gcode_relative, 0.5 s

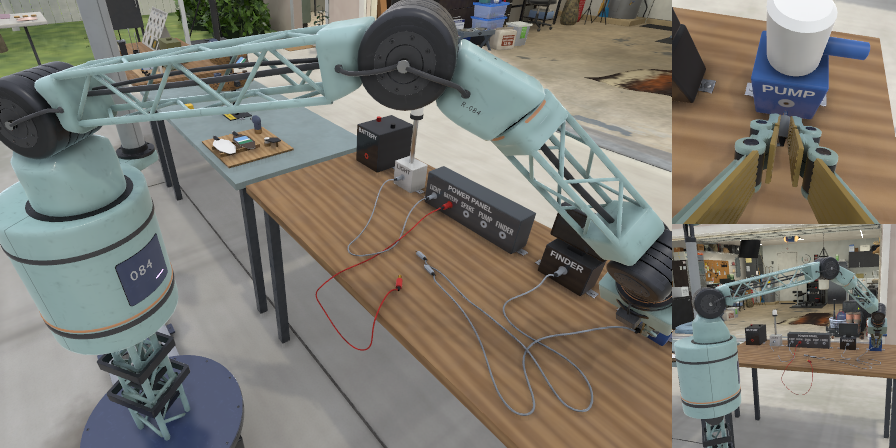R 1165 272 69, 35 51 -79, 82 -57 0, 11. Base. Camera 775 -514 742, -28 77 -57, 94 35 0

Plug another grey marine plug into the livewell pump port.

G91 G1 X8.8 Y14.1 Z-0.2 A-0.1 B0.1 C0.0 S0.4
